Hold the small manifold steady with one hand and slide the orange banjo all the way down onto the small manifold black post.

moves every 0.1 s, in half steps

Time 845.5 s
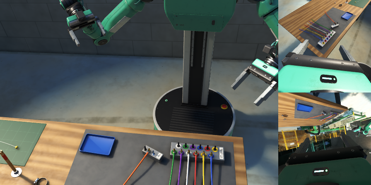C544 R434665502545544422587497548110e425718595 L576683424430557457461520590110e667713494

R502498501500500500494 L502498501
R508502488498494503500 L487502501502498501500
R517510468493482510485 L464508500507494505496
R526520445491474516500 L437516496511490505500
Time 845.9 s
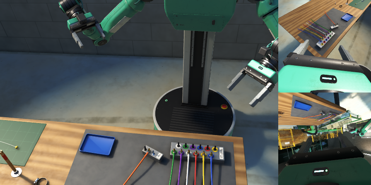C544 R436667498548544424584501554094e424718593 L572684424430557457459517590106e664714492

R534526426489468519489 L417522494512488503497
R539530415488466521500 L405526493512486503500
R540532413488466521490 L404528495512486503497
R542532415487464523500e493488422 L406530496512484501500e407518480
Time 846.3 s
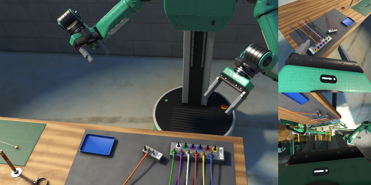C544 R445675478560547435564520574073e420714581 L550691421433560456449506586100e648718486

R540530416487464523490e501492413 L410530494512484501500e406514484
R540532416488466521500 L408532493511484498500e408508486
R540534416488466521489 L411534492509484497495e411504488
R540534416485464521500 L411536492509482497500
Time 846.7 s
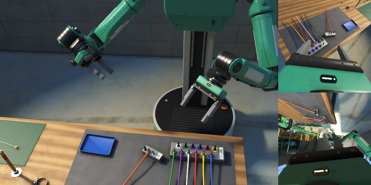C544 R453683459568552449538535586052e421712562 L529699419440565453438500579095e628720483

R539534415485466521490 L413538489509482497497
R540536416488466521500 L415542490508484496500
R540538416488466521489 L416546488506484495500e441474479
R540540416487466523500 L419552488506482495500e461454461
